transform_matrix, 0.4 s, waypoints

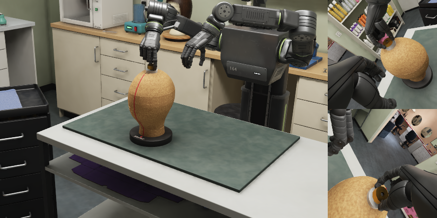R 671 -103 1152, 2 -3 -100, 90 43 1, 7, tips 0 28 105, 25 57 106, 5 38 58, -9 35 52, -18 34 47. L 594 18 1164, 0 0 -100, -87 50 0, 45, tips 13 -10 104, 18 -68 105, 3 -68 106, -11 -69 102, -23 -70 91. Base. Camera 1912 843 1591, -76 -54 -36, -59 81 2
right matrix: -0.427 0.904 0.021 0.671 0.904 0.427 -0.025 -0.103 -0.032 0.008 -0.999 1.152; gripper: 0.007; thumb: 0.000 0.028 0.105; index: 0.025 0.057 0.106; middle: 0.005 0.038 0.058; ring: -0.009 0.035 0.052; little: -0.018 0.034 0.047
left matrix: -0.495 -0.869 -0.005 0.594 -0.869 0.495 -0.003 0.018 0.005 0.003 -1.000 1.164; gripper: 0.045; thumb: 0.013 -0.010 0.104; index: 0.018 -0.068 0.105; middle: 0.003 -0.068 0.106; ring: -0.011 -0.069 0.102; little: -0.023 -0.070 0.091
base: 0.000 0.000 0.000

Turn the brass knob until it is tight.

right matrix: -0.426 0.904 0.020 0.671 0.904 0.427 -0.027 -0.102 -0.033 0.007 -0.999 1.151; gripper: 0.000; thumb: 0.015 0.035 0.102; index: 0.015 0.051 0.103; little: -0.018 0.034 0.046
left index: 0.018 -0.069 0.105; middle: 0.003 -0.069 0.105; ring: -0.010 -0.068 0.102; little: -0.023 -0.071 0.091
